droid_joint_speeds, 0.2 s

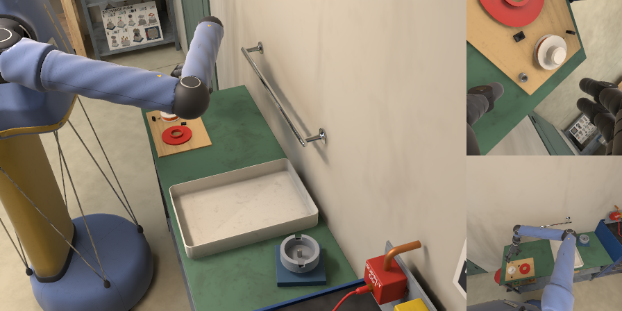R joints 78 16 -89 104 -71 13 23, 544 193 143, -40 34 -85, -80 32 50, 103, tips 0 -68 177, 15 57 178, -15 59 178. Torso joints 728. Base. Camera 784 -1606 1281, -4 77 -64, 100 -1 -7

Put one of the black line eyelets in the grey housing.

[0.12, -0.02, -0.20, 0.09, 0.12, -0.10, 0.87, 0.44, 0.000, 0.027, 0.000, 0.000, -0.037, -0.013, 0.000, -0.037, -0.008, 0.005, 0.000, 0.000, 0.00]
